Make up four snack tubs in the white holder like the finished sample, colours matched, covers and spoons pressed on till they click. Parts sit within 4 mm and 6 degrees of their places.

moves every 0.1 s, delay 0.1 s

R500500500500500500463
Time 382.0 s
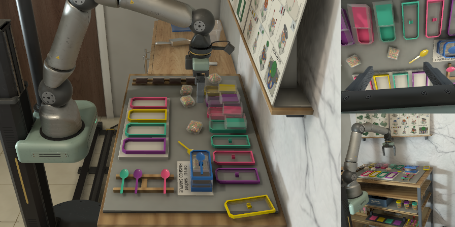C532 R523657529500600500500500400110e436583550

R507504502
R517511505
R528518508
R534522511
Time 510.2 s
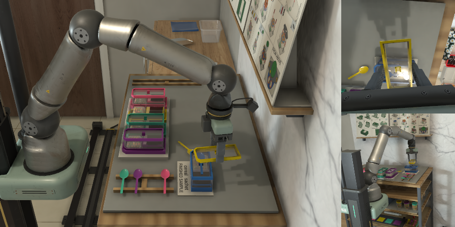C532 R531674474501600500514500401058e447590496

R471500544
R472500544501502500500
R472499544501502500500
R471499544500502501500
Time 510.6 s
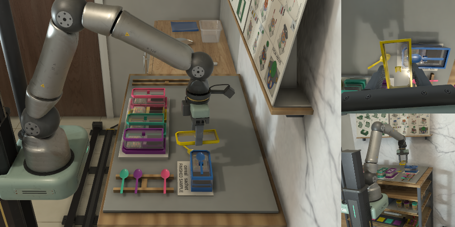C532 R520674491500600499511499401058e435583505

R471500545500503501500
R471500545
R472500544501502500500
R472500544501502500500
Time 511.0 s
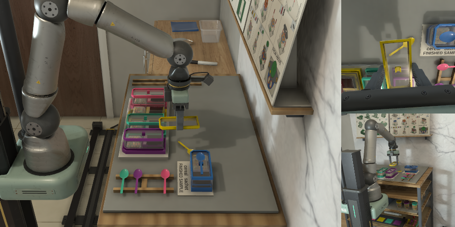C532 R505674513500600500507500400058e423578510

R471500544500502500500
R471500544500502500500
R471500544500502501500
R472500544500503501500
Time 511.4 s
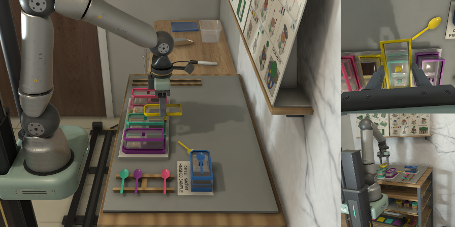C532 R492674532500600500503500400058e413576514

R473503542
R479511532501501500500
R488518520501501500500
R494514509
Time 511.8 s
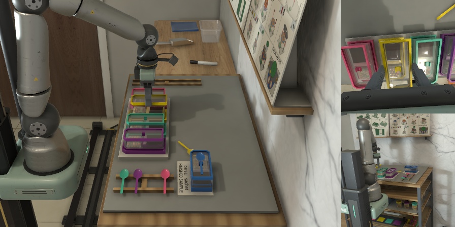C532 R482675548500600499500499400058e408576516

R498505503
hold
hold
hold
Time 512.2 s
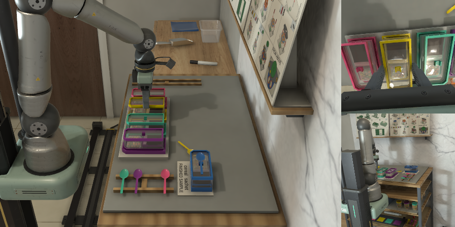C532 R479680552500600500500500400058e410576516

R500504500
R500508500
R500510500
R501510500
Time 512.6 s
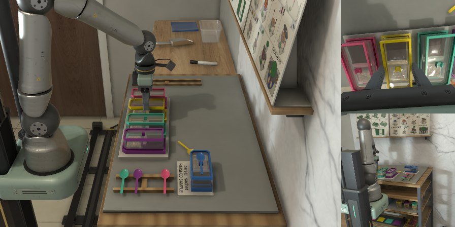C532 R479682552500600500500500400058e411576516

R501510500
R501512500
hold
hold
R500508500
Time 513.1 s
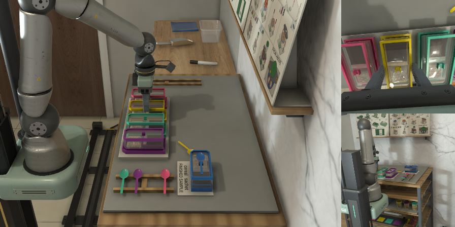C532 R479683552500600500500500400058e412576516

R500504500
R500499500
R500496500
R500495500
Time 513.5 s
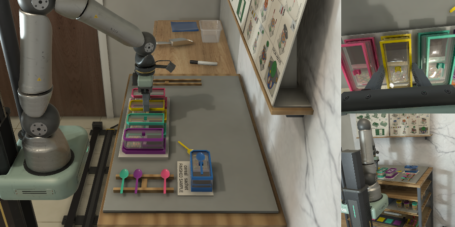C532 R479683552500600500500500400058e411576516

hold
hold
hold
R501502500
R501505500500500500515
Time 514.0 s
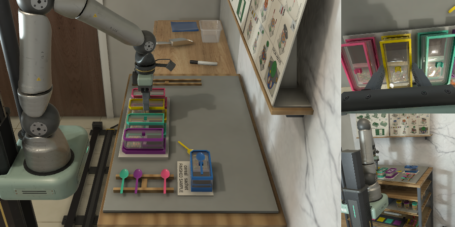C532 R479682552500600500500500400058e411576516

hold
hold
hold
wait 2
R502485497500496500500
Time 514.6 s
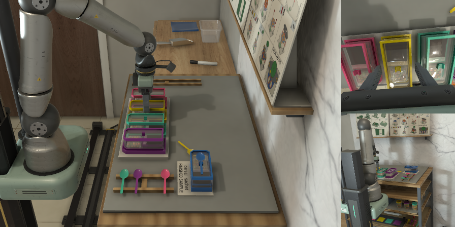C532 R480683552500600500500500400073e412576516

R505472493500489500500
R510477486500479500500
R515490480500470500460
R517497477500466500460
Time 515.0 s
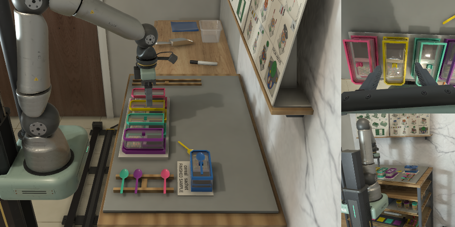C532 R482675549500600500517500401073e408576515

R517499478500465500460
R518501478500465500485
R518500477500465500500
R517500477500465500500
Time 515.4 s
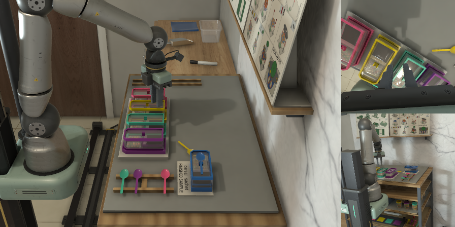C532 R490674539500600500564501423022e412576514

R517500478500464500500
R517500477500464499500
R517500477500465499500
R517500478499465500500
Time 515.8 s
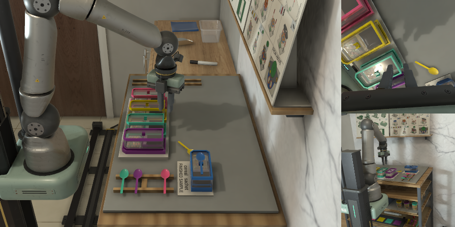C532 R497674529500600501594501467022e417577513

R518501478499465500500
R517501477500465500500
R517502478500465499500
R516512480500468499500
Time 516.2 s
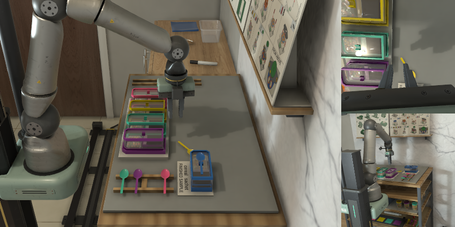C532 R504674520499600500599501513022e423579511

R513524483500472500500
R508531489500483500500
R503530496
R500519500
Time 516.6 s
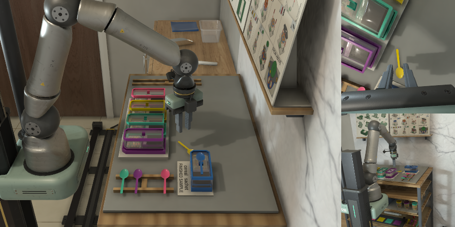C532 R511683512499600500583500556022e432581507

hold
hold
hold
R500511499498500499500
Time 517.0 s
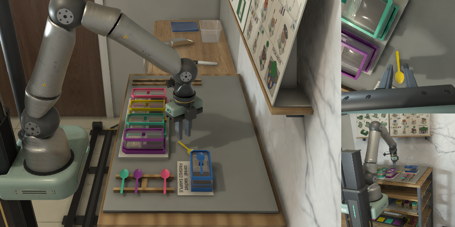C532 R511688512500600500583500556022e434582507

R499521498497500498500
R499523499
R500518500
R500510500
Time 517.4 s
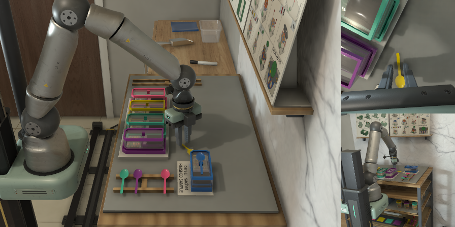C532 R511695511502600498583500556022e437583507

R500503500
hold
R500500500500500500478
R500500500
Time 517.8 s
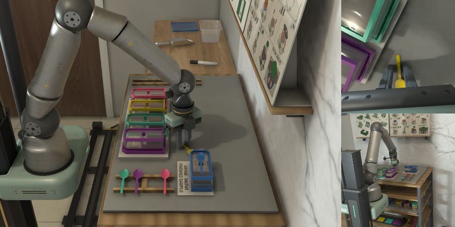C532 R511698511502600497583500556022e438584507

hold
hold
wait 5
R500500501
hold
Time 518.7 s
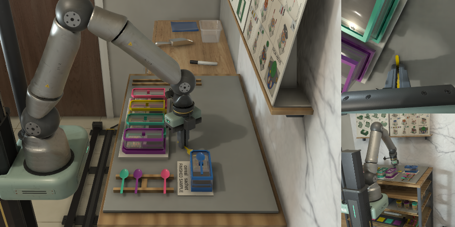C532 R511698511502600498583500556005e438584507

hold
hold
R500485500
R500468500
R499456500500501500500
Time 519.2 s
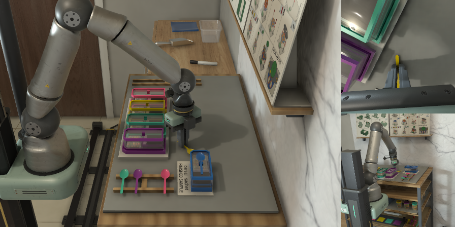C532 R511695512502600498583500556005e437583507

R498454502500504500500
R494463509500514500500
R490477517500526500500
R487490521501531500500
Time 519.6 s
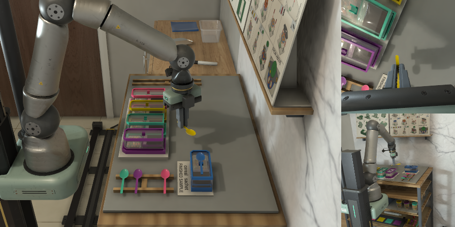C532 R509677513502600497588499547005e427580509

R486497522501533499500
R486500522501534499500
R486500522501533500500
R486500522502533500500
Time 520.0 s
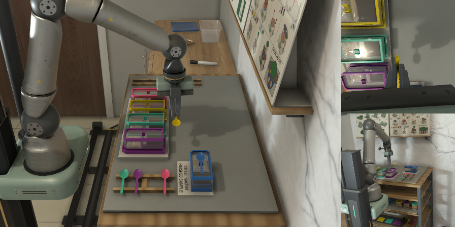C532 R503674523502600497600498500005e421578512

R486500522501534500500
R486500521501534500500
R486501521501533500500
R486500522501533500500
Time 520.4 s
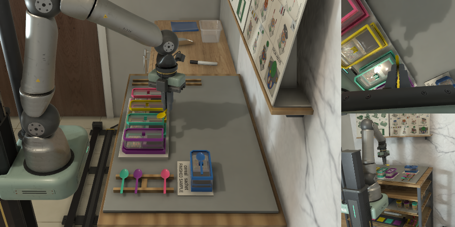C532 R497674532501600498587498451005e417577514

R487500522501534500500
R486500522501534500500
R486500522501533500500
R486500522501533500500
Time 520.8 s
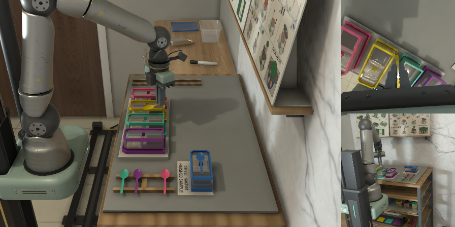C532 R491674542501600499552499415005e413577515

R487502521501533500500
R489509517501527500500
R493515511501518500500
R496511506500510500500
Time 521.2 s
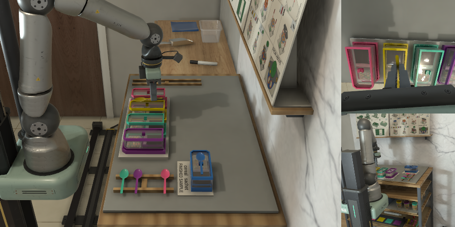C532 R485676550501600500508500400005e412576516

hold
hold
hold
hold
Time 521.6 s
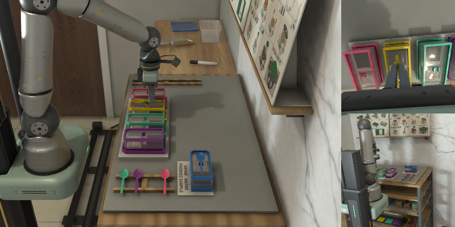C532 R484679552501600500499500400005e412577517

R501505500
R501510500501500501500
R501512500
R500511500
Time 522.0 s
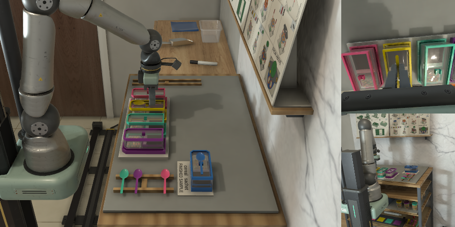C532 R484681552500600500499500400005e414577517

R500508500
R500507500
hold
hold
R500501500
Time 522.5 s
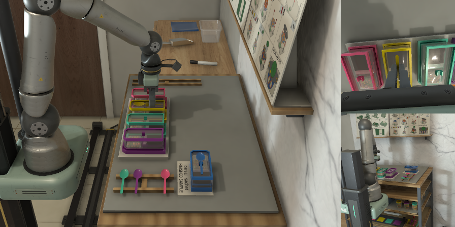C532 R484682552500600501499501400005e415577517

R500497500
R500496500
hold
hold
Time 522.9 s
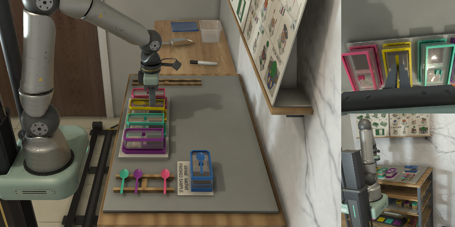C532 R484681552500600500500500400005e414577517

hold
R500502500
R500504500500500500513
hold
R500502500
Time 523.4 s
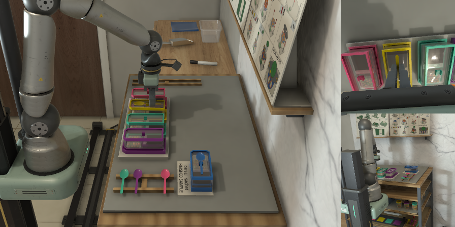C532 R484682552500600500500500400005e415577517

hold
hold
hold
R499486494500503500500
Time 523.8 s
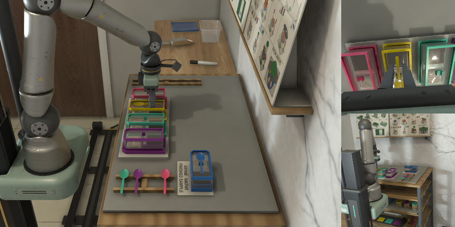C532 R484682552500600500500500400018e415577517

R499475485500507500500
R497479470500515500500
R496490457500521501504
R495497450500524501500
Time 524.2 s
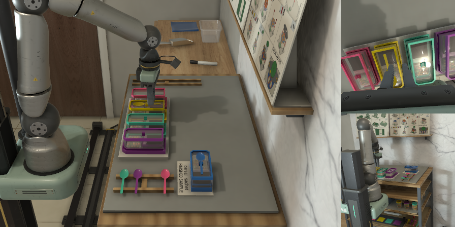C532 R484675542500600501483501401018e408576515

R495500448499525500500
R495500449499526500500
R495500449500525500500
R495500449500525500500
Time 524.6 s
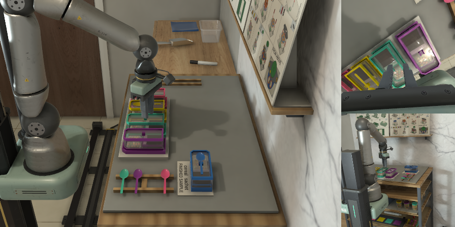C532 R482674520500600501447500415022e401575512

R495500449499525500500
R495500449499525500500
R496500449500525500500
R496500449500525500500
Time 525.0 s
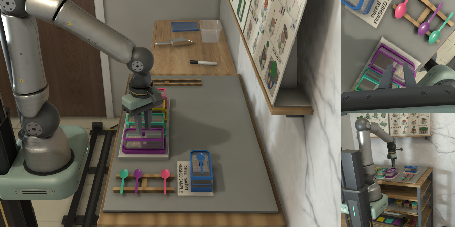C532 R480674497500600501419500441022e399575511

R495500449499525500500
R495500449499525501500
R496502450500525500500
R496509453500523500500
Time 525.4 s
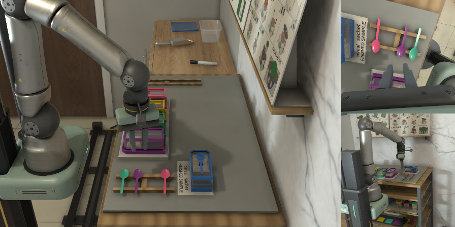C532 R478674475500600501403500476022e403576509

R496516459499520500500
R498525474499513500500
R499527490
R499518499
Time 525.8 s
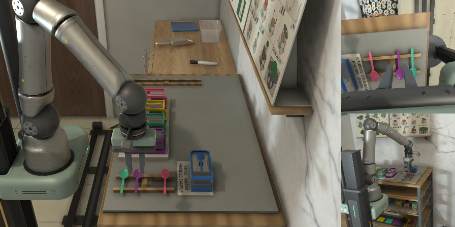C532 R477683460500600501400500501022e412577504

hold
R500500500500500500500
hold
R500502500
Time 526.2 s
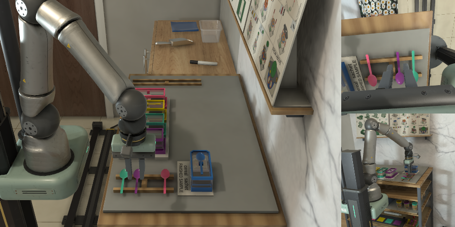C532 R477686460500600500400500501022e415577503

R500510501502500500500
R500518502504500500500
R500521502
R500518502
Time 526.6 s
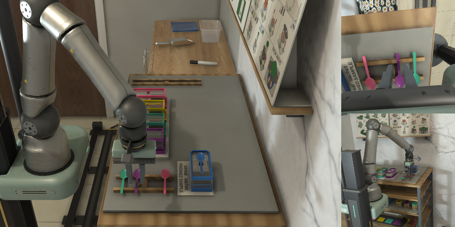C532 R477691460500600504400500501022e418578502

R500510501
hold
hold
R500500500500500500478
